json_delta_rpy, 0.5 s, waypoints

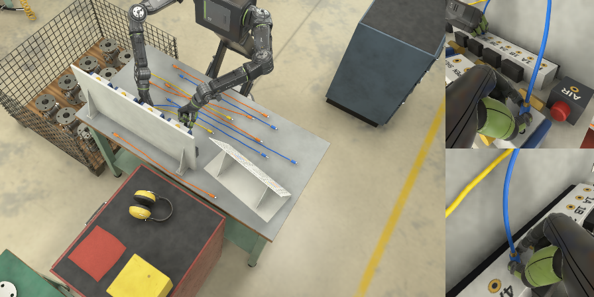R 659 -120 861, 71 -28 -64, -3 90 -43, 0, tips 17 37 124, 16 60 126, 6 45 63, -10 43 55, -22 42 51. L 665 209 1021, 69 25 -68, 17 85 49, 1, tips 18 -36 124, 17 -59 126, 6 -45 63, -10 -43 56, -22 -42 51. Base. Camera 1391 815 2550, -42 -23 -88, -54 84 3

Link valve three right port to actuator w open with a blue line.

{"right": {"position": {"x": -1.6, "y": -1.3, "z": -1.0}, "rotation": {"roll": 0.0, "pitch": -0.3, "yaw": 0.0}, "thumb": {"thumb_x": -0.6, "thumb_y": 24.9, "thumb_z": -11.0}, "index": {"index_x": 3.6, "index_y": -27.0, "index_z": -12.0}, "middle": {"middle_x": -0.1, "middle_y": -0.2, "middle_z": 0.3}, "ring": {"ring_x": -0.2, "ring_y": 0.3, "ring_z": -0.2}, "little": {"little_x": 0.6, "little_y": -0.9, "little_z": 0.1}}, "left": {"position": {"x": -2.0, "y": 0.1, "z": -1.3}, "rotation": {"roll": 0.0, "pitch": -0.5, "yaw": -0.1}, "grip": 0.00, "thumb": {"thumb_x": -0.6, "thumb_y": -23.0, "thumb_z": -10.1}, "index": {"index_x": 4.4, "index_y": 26.9, "index_z": -12.0}, "middle": {"middle_x": 0.0, "middle_y": -0.1, "middle_z": 0.0}, "ring": {"ring_x": -0.1, "ring_y": -0.3, "ring_z": -0.2}, "little": {"little_x": 0.5, "little_y": 0.6, "little_z": 0.9}}, "base": {"forward": 0.6, "left": 0.0, "turn_left": 0.0}}
